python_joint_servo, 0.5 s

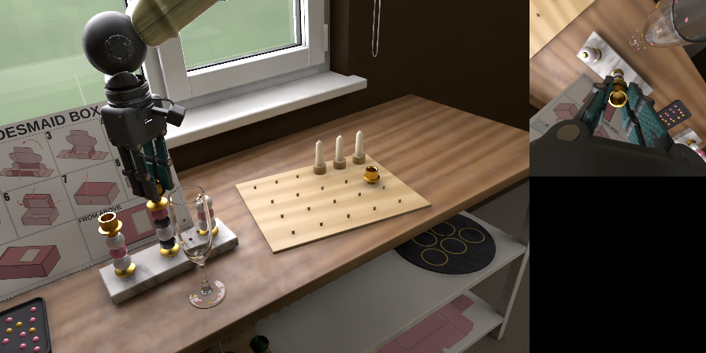R joints 115 8 56 88 119 64 55, 759 121 940, 0 0 -100, -18 98 0, 24. Torso joints 613. Camera 207 423 1286, 59 -62 -51, -75 -65 -8
arm.servo_j([2.015, 0.143, 0.982, 1.540, 2.079, 1.120, 0.960])
arm.gripper.move(0.024)
torso.move(0.613)

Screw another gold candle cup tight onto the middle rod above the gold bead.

arm.servo_j([2.064, 0.107, 0.913, 1.536, 2.162, 1.070, 1.454])
arm.gripper.move(0.011)
